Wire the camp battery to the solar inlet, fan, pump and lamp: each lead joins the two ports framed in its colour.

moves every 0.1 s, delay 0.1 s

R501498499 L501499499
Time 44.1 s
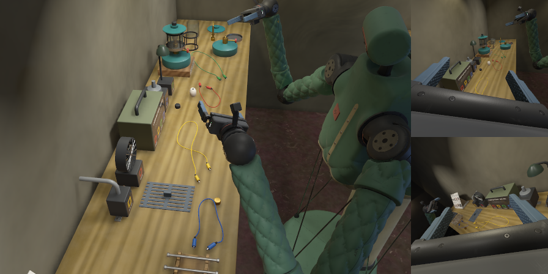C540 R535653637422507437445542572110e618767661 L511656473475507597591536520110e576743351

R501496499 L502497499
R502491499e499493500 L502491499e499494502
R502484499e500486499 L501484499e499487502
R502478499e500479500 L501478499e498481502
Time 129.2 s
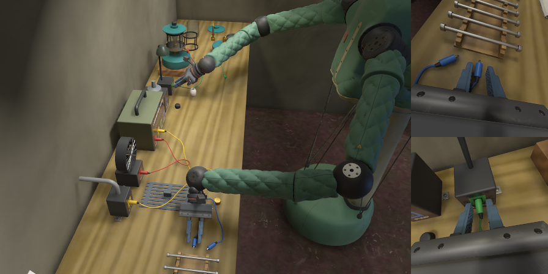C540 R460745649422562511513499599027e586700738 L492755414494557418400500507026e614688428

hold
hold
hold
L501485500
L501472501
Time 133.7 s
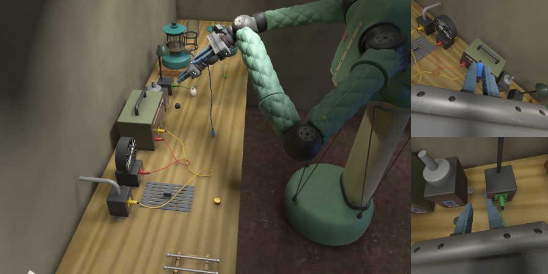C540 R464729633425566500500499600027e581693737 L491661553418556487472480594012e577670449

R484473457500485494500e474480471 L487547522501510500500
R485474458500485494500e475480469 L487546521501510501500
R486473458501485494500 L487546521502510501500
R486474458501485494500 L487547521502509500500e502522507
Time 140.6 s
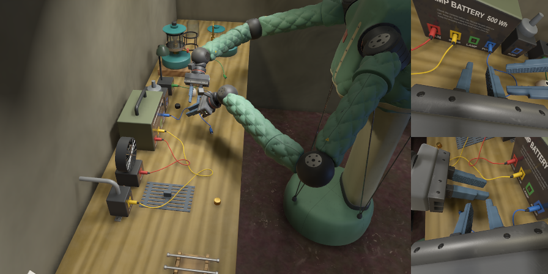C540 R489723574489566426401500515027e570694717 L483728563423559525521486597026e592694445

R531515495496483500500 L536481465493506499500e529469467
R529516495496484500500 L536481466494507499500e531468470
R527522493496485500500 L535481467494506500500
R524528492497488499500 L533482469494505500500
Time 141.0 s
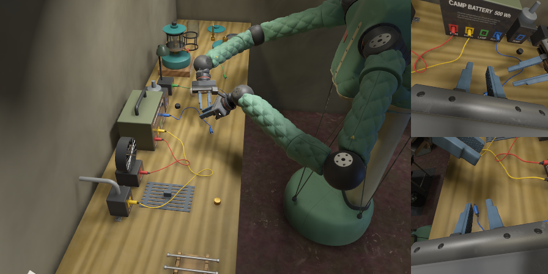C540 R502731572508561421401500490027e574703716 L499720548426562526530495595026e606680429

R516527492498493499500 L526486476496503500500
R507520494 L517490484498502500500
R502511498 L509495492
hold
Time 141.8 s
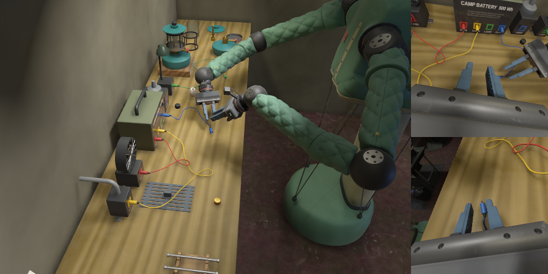C540 R507742568516559421402500481027e577712712 L509715538427563526534500594026e620668420

R502522489500499500500
R502520491500499500500
R502517496 L501498501
R501512500
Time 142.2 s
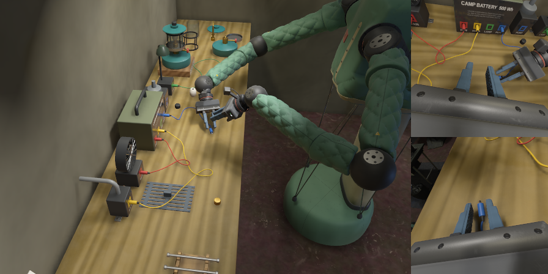C540 R508752564517559421402500479027e578716706 L509715538427563526534500594026e620668420

R501505501
hold
hold
R501498500500500500474
hold
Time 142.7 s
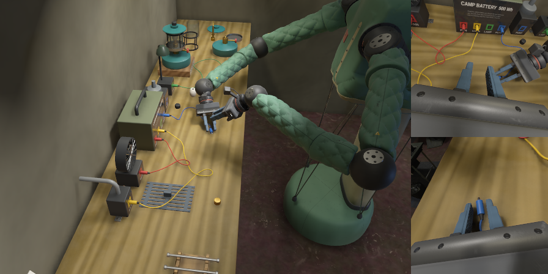C540 R508755564517559421402500479027e578718706 L509715538427563526534500594026e620668420

R501498501
hold
hold
hold
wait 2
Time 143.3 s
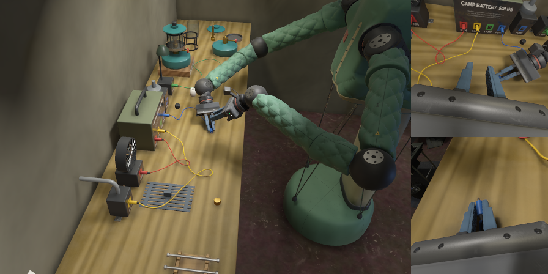C540 R508755564517559421402500479013e578717706 L509715538427563526534500594026e620668420

R501487501
R500474500
R495465498500504500500
R490463496500508500500
R483468493500513501500
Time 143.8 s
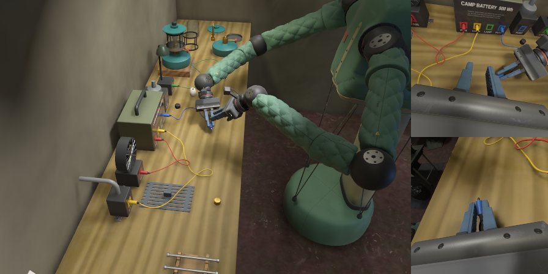C540 R507746563515559421402500481013e576714707 L509715538427563526534500594026e620668420

R479480491499516500500
R476489490499517500500
R475494489500518500500
R475495489500518501500
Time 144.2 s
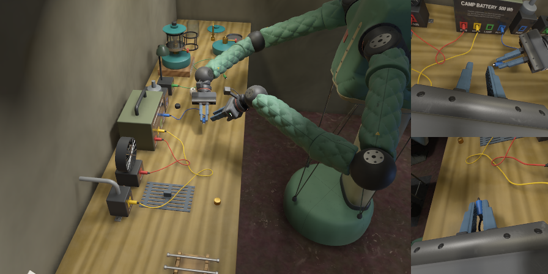C540 R498737559498559419400500503013e573708706 L509715538427563526534500594026e620668420

R475496490500518501500
R474496491500519500500
R475496494500518500500
R475496499500518501500
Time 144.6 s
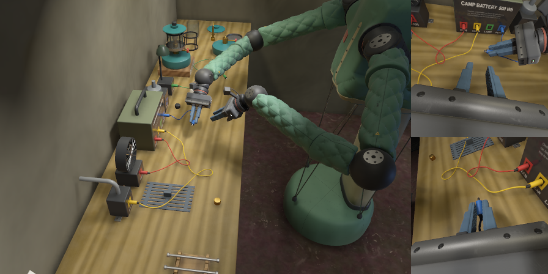C540 R486736554475559423405500531013e570705702 L509715538427563526534500594026e620668420

R473496504500519501500
R477498513500518500500
R482499520500518500500e503508496
R488499525500518500500
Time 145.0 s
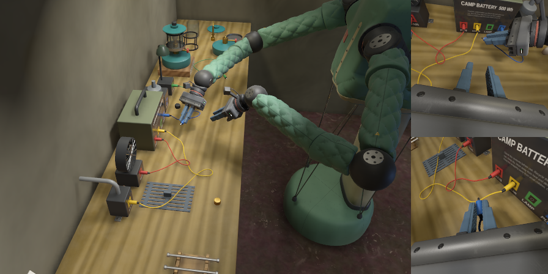C540 R474735556456559433417500555013e569706698 L509715538427563526534500594026e620668420

R491499528500518500500
R494500528500518500500
R496500529501518500500
R498500529501518500500
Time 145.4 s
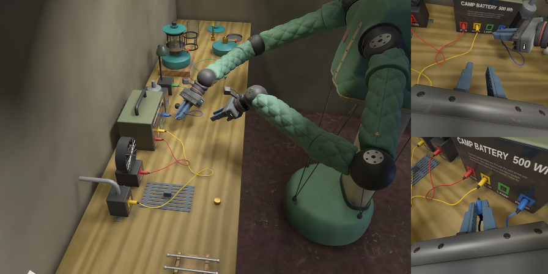C540 R469736567439559447435500576013e573713701 L509715538427563526534500594026e620668420

R499501529500518501500
R500501529500519501500e509515498
R501500528500518500500e505508499
R501499528500517500500e495488507
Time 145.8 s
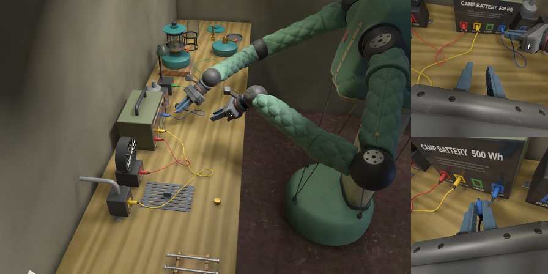C540 R468737581426559469461500592013e579720703 L509715538427563526534500594026e620668420

R501500527500516500500e480458518
R501500529500517500500e471439520
R502500531500518499500e474443513
R502500533500518499500e483459507
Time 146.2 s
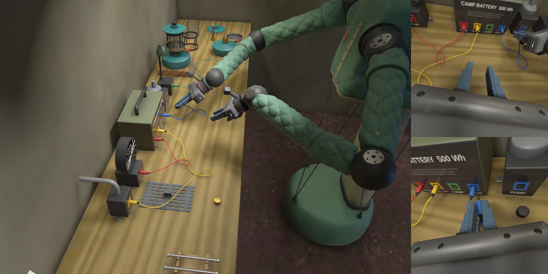C540 R468737592420559486482500598013e573705711 L509715538427563526534500594026e620668420

R501502535501517499500e490474503
R494508533501514500500e494486500
R486514528500510500500e496494497
R483516520e497500494
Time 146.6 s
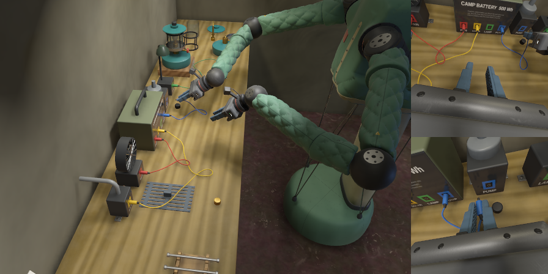C540 R467739606419559506507499600013e568692715 L509715538427563526534500594026e620668420

R484513509e497503490
R490508503500500500500e497503490
hold
hold
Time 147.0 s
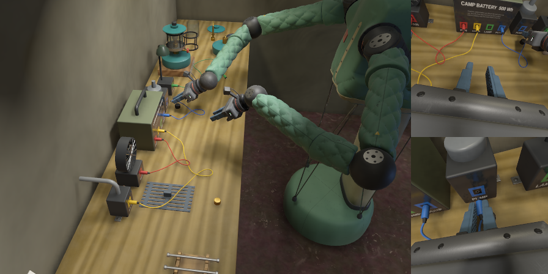C540 R460746611420559510512500599013e568691714 L509715538427563526534500594026e620668420

hold
hold
R499499501
R497499501
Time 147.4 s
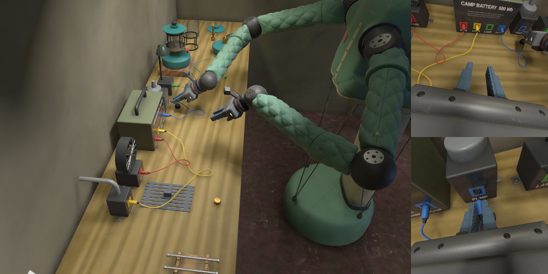C540 R460746611420559509511500599013e568691714 L509715538427563526534500594026e620668420

R496498501
R495498501
R495498501
R496498501
